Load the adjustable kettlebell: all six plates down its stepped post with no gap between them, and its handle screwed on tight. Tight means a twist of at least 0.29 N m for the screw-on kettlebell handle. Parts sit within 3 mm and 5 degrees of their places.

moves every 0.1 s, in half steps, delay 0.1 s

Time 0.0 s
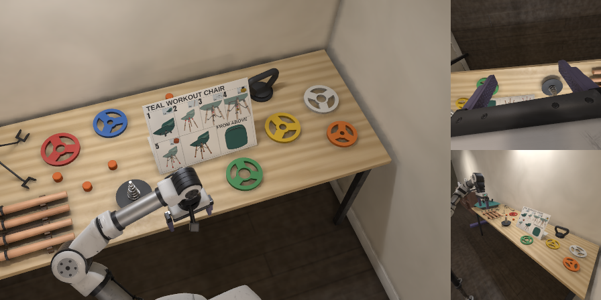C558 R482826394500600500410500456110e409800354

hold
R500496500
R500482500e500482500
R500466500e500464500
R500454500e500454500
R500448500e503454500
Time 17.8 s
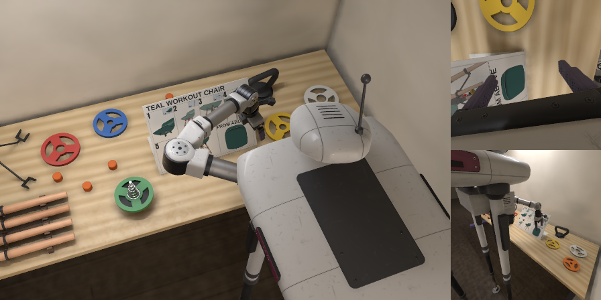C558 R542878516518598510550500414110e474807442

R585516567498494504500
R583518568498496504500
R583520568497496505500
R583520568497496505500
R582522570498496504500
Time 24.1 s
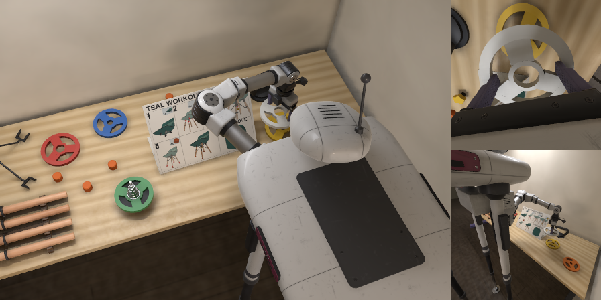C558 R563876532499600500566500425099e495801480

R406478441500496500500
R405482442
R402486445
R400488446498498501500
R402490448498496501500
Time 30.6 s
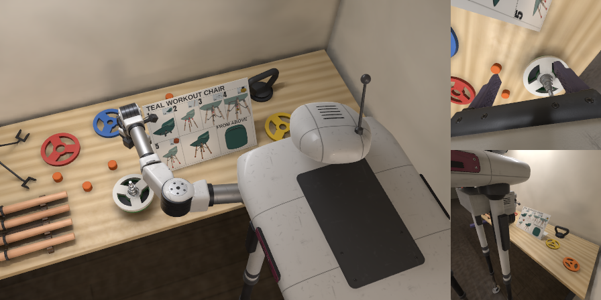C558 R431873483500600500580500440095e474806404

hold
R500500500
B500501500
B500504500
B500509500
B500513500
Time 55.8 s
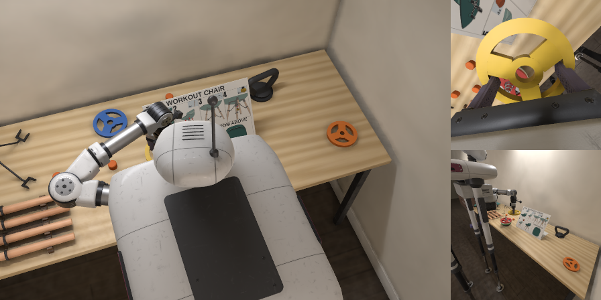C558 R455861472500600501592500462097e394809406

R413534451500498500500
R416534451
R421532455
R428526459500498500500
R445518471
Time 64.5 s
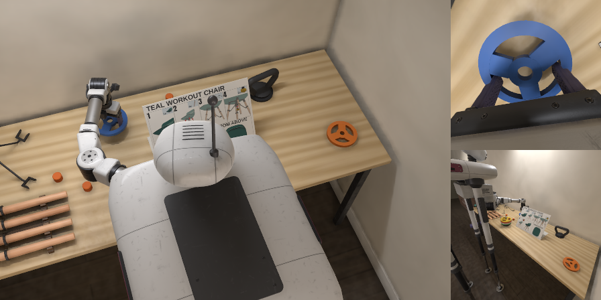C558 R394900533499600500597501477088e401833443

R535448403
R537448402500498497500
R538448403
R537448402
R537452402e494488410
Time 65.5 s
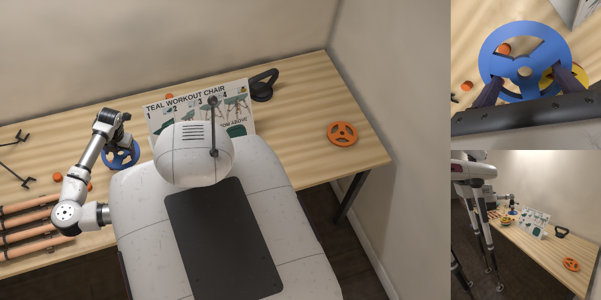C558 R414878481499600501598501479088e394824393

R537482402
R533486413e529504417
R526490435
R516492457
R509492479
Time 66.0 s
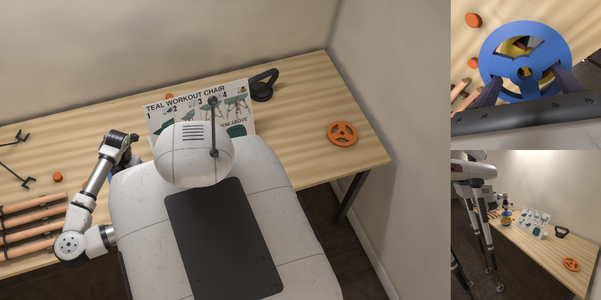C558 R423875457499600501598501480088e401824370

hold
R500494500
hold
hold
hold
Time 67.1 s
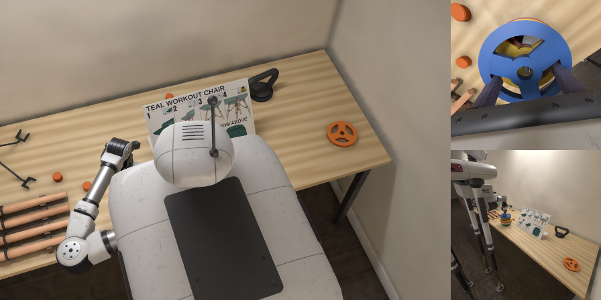C558 R424884455500600500598500481088e402827367

R502530499
R502522499
R500518500
R500506500
R500500500
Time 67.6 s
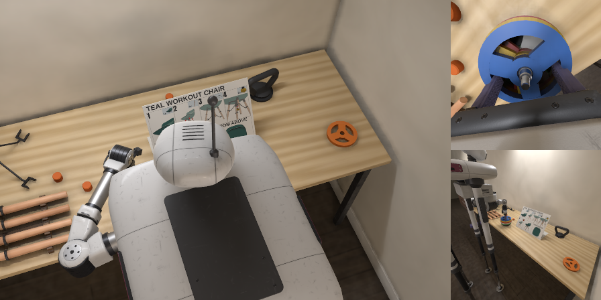C558 R424892455500600500598500481088e403832367

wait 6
R500498500500500497493
hold
hold
hold
R500494500
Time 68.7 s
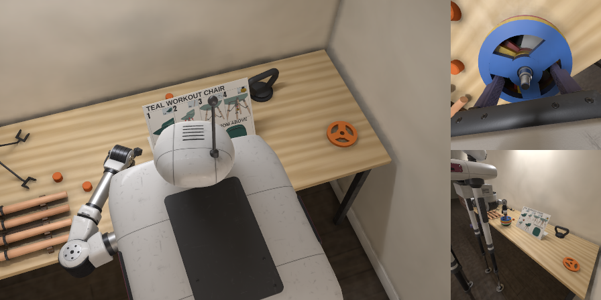C558 R424892455500600500598500480081e403832367

R500478497e502496493
R503456500e499488498
R513438512502498499500
R531436529500496497500
R553456552499492498500
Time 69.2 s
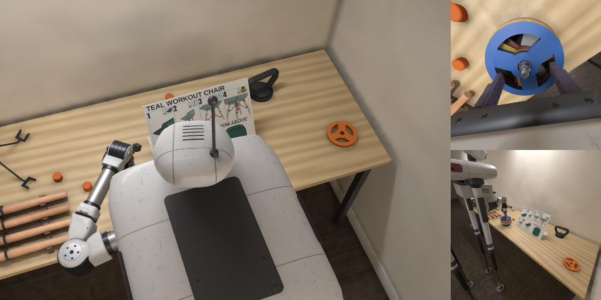C558 R425883455500600501598500481081e402829368

R567478569500488500500
R575490575500486500500
R579494572500486500500
R582494567500488500500
R585492561502488499500
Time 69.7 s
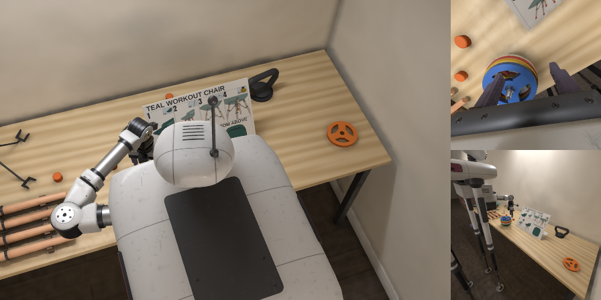C558 R443876473500600500600500491081e393824397

R591492556502486499500e508498625
R594492548500486500500e517496626
R598492540500488500500e525492621
R600490533500488497500e533490612
R603490527500488497500e543492611
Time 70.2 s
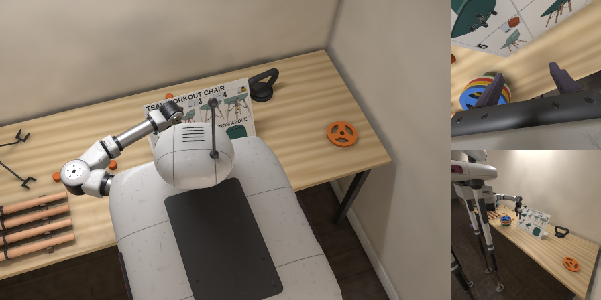C558 R467874487500600500600500504081e396822431

R602494523500488500500
R594496519500488500500
R580494516502490499500
R559494513502492499500
R536496508
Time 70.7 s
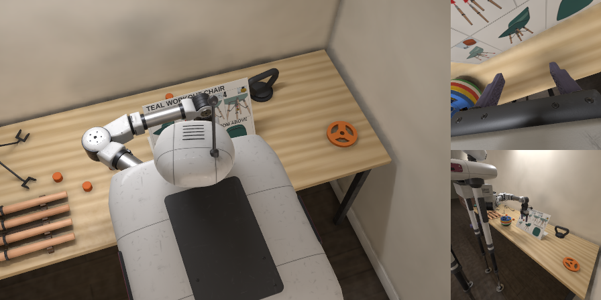C558 R493872493501600500599499515081e409819459

R515498503
hold
R500500500
hold
hold
B499497500
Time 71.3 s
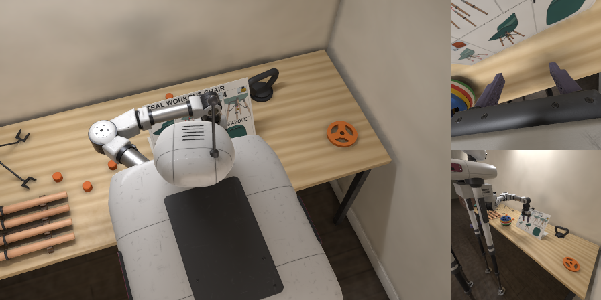C558 R498872494501600500599499516081e413818463

B498492500
B497487500
B496483500
B495478500
B495474500
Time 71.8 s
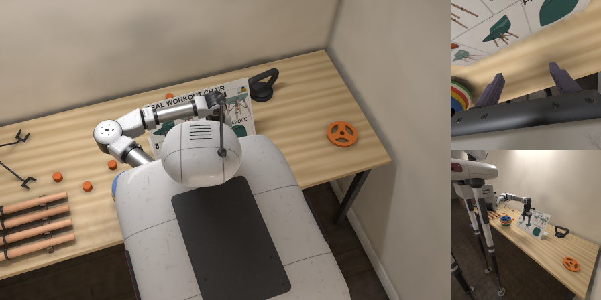C558 R503872495501600500599499516081e418818463

B494470500
B493466500
B492463500
B492461500
B491460500
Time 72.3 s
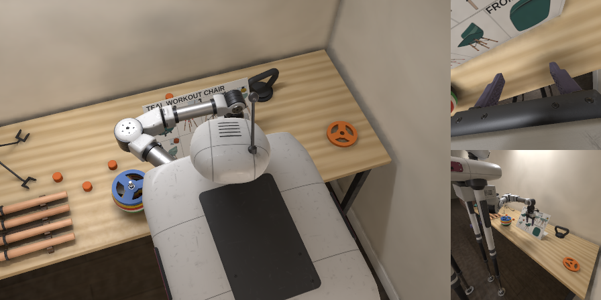C558 R520872497501600500599499516081e435818466

B491459501
B491457501
B491457500
B491457500
B491458500
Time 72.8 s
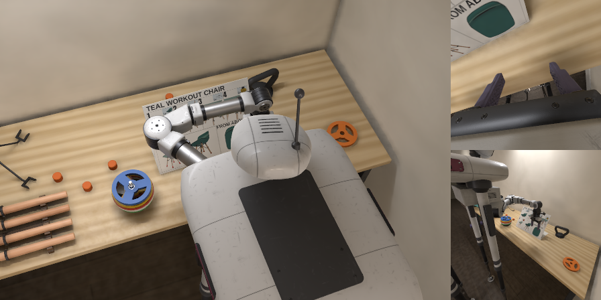C558 R543872500501600500599499516081e458818468

B491460500
B492462500
B492464500
B493467500
B494471500
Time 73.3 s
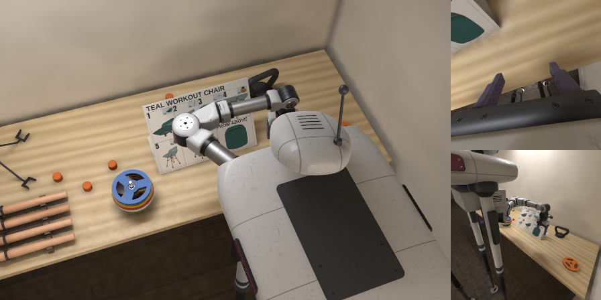C558 R565872502501600500599499516081e480818471

B495474500
B495478500
B496483500
B497488500
B498493500
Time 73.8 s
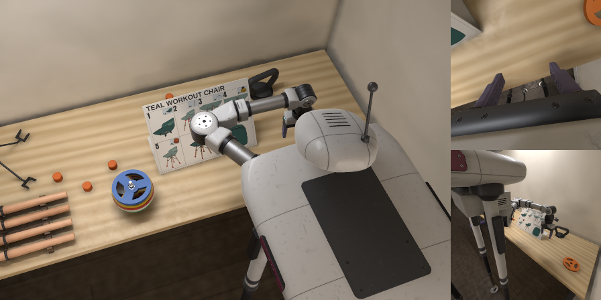C558 R578872504501600500599499516081e493818472

hold
hold
hold
hold
hold
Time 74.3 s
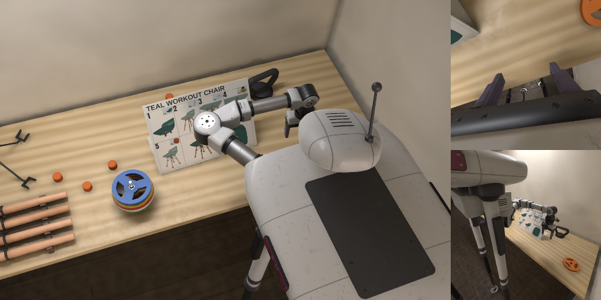C558 R580872504501600500599499516081e495818472

R515510508500498500521
R533520517500496500500
R553532528500492500500
R570542538500490500500
R579550542500490500500
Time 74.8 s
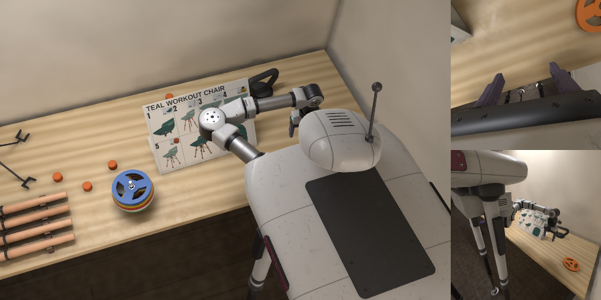C558 R587876507501600500598499520081e500820479

R583552544500490500500
R586552544500488500500
R586552544503488500500
R585552546503488500500e585534543
R583550544502488499500
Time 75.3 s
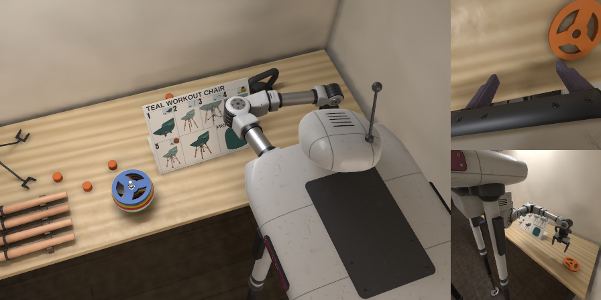C558 R609890519500600500596500530102e522826495

R579548542502490499500
R571542539502490499500
R553532528502492499500
R534520518
R516508510
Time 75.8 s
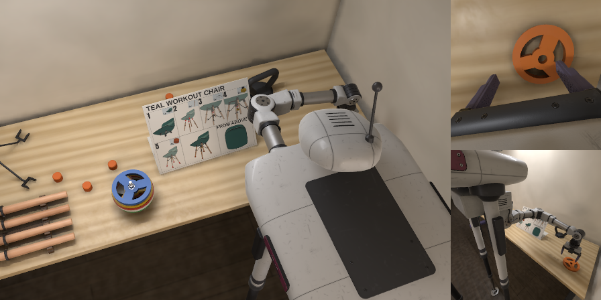C558 R628902530500600500592500539102e543833503

R505502503
hold
hold
R503518500500498500500
R503534500
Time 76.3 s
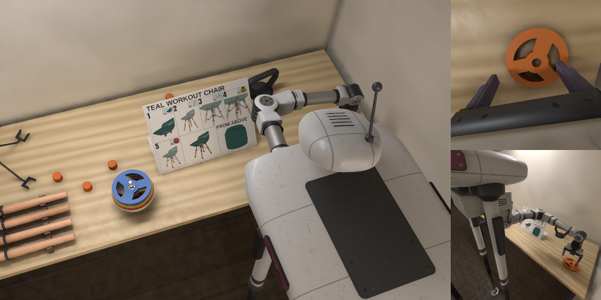C558 R631904531500600500592500539102e545834503

R503542500
R500542500
R500538500
R500530500
R500518500
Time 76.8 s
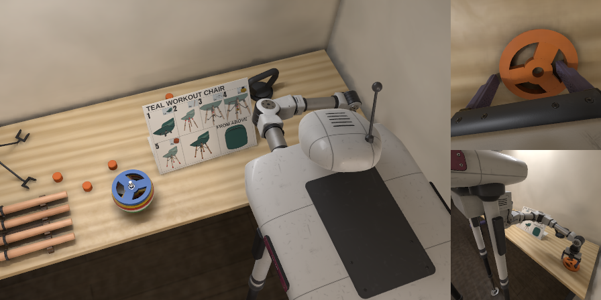C558 R631914531500600500592500540102e546839503

hold
hold
R500504500500500500460
R500504500500500500460
R500504500502500499460
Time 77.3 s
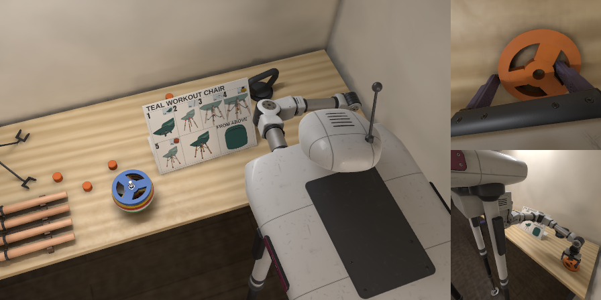C558 R631915531499600500592501540101e547840503

hold
hold
R500502500500500500460
R500488500502500499490
R499470498502500499490
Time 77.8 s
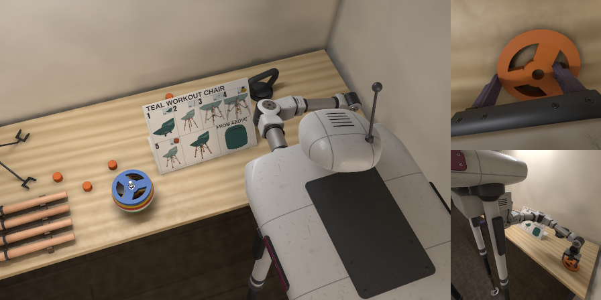C558 R631915531499600500592501540088e547839503

R493440498502498499490
R478424493
R445434482499498498500
R414458468499498498500
R400476465500496500500
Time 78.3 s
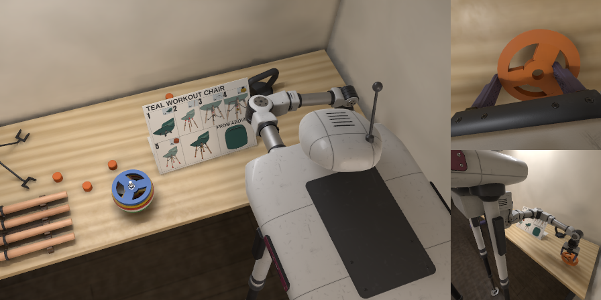C558 R623902528500600500591500541088e540833502

R399482463500496500500e400496455
R399480463500496500500e402496448
R398480462e404490441
R398480462499496498500e405484434
R401482462499496498500
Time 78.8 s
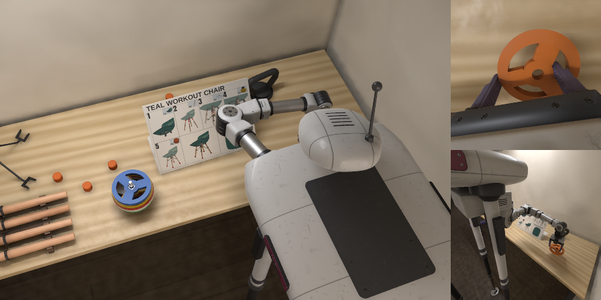C558 R595898517499600500590500544088e513831489

R399482463500496500500
R399480463500496500500
R399480463500496500500
R399482463500496500500
R399482463
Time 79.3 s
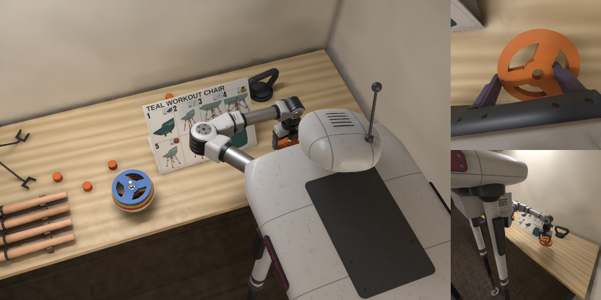C558 R568894507499600500588501547088e491826467

R399482463502496499500
R399480463502496499500
R399480463500496500500
R399480463500496500500e473488383
R400482465500496500500e481488387
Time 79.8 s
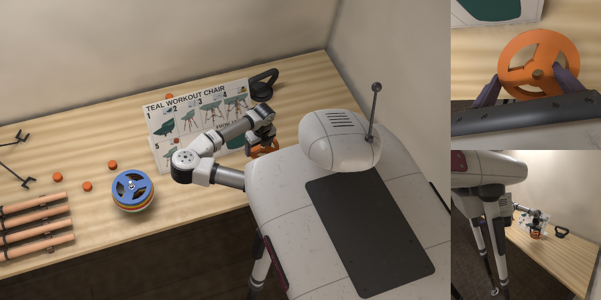C558 R541891497499600500587500550088e478820437

R400482465500496500500e489484390
R399480463500496500500
R399480463500496500500
R400480465500496500500
R402480463502496499500
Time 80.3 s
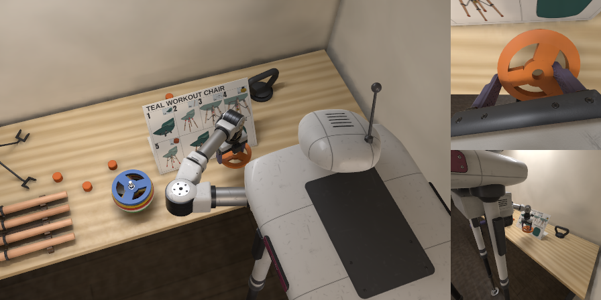C558 R513887487499600500585501553088e476816408

R400480465502496499500
R399480463500496500500
R399482463500496500500
R400480465500496500500
R400480465500496500500
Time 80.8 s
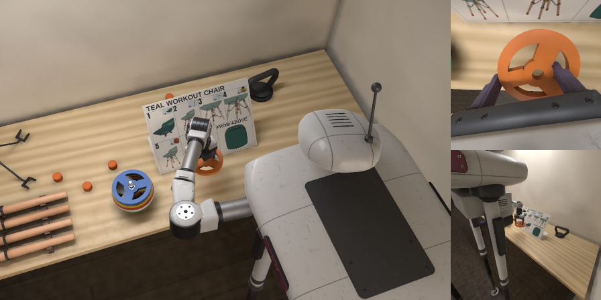C558 R486883477500600500583500555088e480813389

R399480463501496502500
R399480463501494502500e510504472
R400478465e507504481
R400480465500496500500e505498488
R402482463500496500500
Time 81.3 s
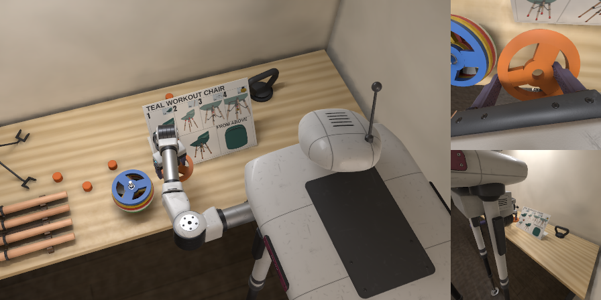C558 R459879467500600500581500558088e483813380

R400480465500496500500
R400478465501496502500
R400478465501496502500
R407480466
R418480470500496500500
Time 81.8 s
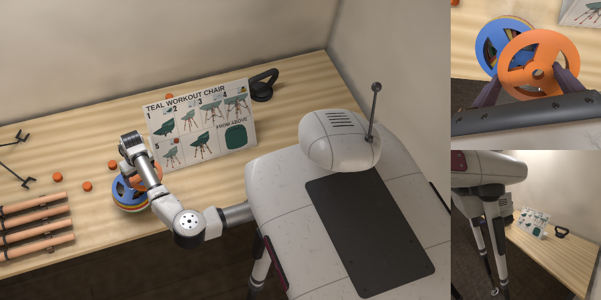C558 R432876457500600500579500561088e483812381

R439484479
R460488487
R483490496
hold
R501492502
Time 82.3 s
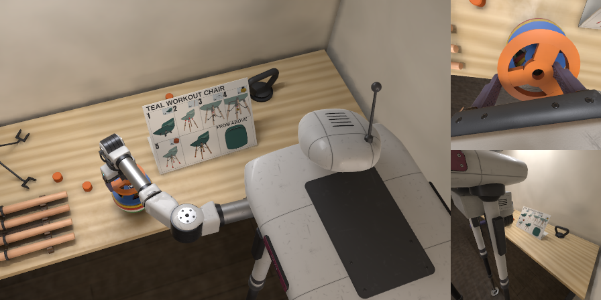C558 R420874452500600499578500562088e481812386

hold
R501496502502500499500
R505506503
R507516505
R507528505502500499500
R505534503
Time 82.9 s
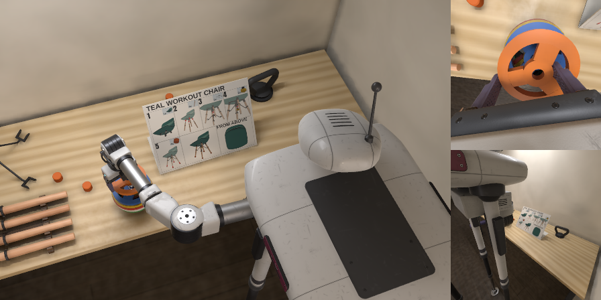C558 R421877453500600500578500562088e481814386

R503536500
R500532500503500500500
R502528499
R502522499502500499500
R501510502
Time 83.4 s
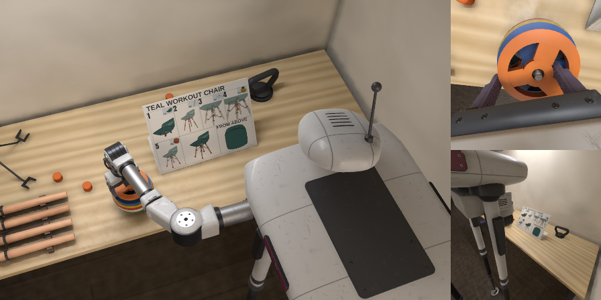C558 R421887453500600501578500562088e481819385

R500498500
hold
hold
R503502500500500500514
hold
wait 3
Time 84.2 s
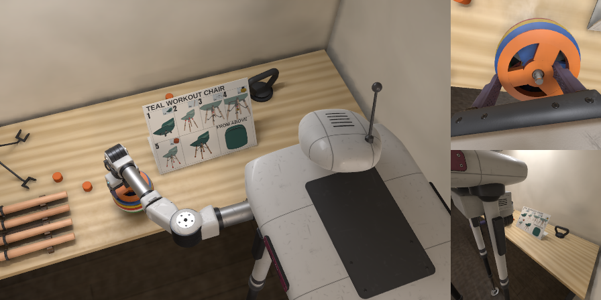C558 R421889453500600501578499563088e481820385

R499502498
R499490498
R500472500
R510452505498498501500
R523436512498494501500
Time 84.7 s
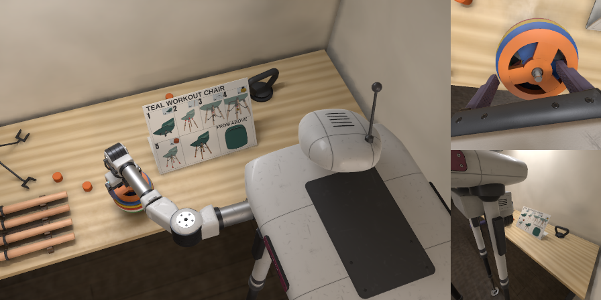C558 R421886453500600501578499562102e481819385

R548442522499490498500
R575466535499486498500
R592488545500482500500
R596496547500480500500e502498496
R596496547502480499500e500498500
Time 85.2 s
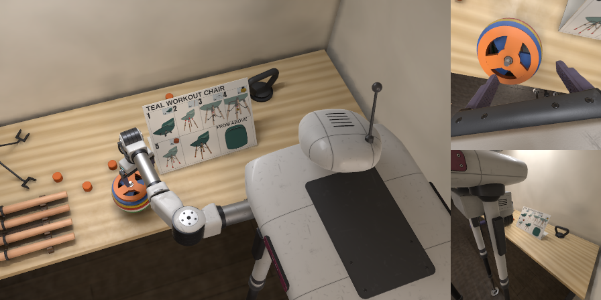C558 R437875461499600500571501570102e482811383

R596496547502480499500
R596496547500480497500
R597498548500480497500
R597496548502480499500
R597496545502480499500
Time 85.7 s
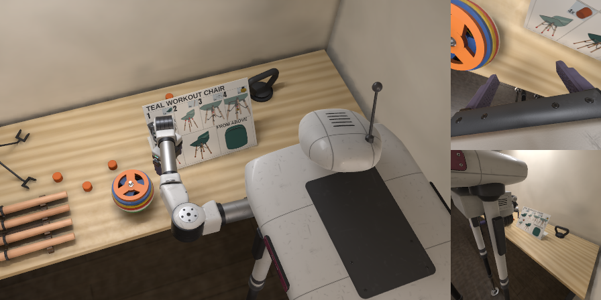C558 R463874474499600500556501583102e482809386

R597496545499480498500
R596496547499480498500
R596496547502480499500
R596494547502480499500
R596494547502480499500e491494566
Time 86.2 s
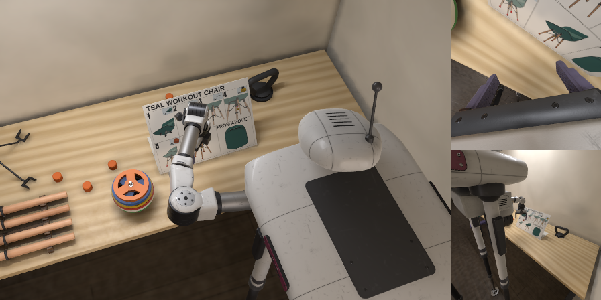C558 R489873486499600500540501592102e479805397

R596496547500480500500e492496573
R596496547499480498500
R596496547500480497500
R594496551502480499500
R590494555500480500500
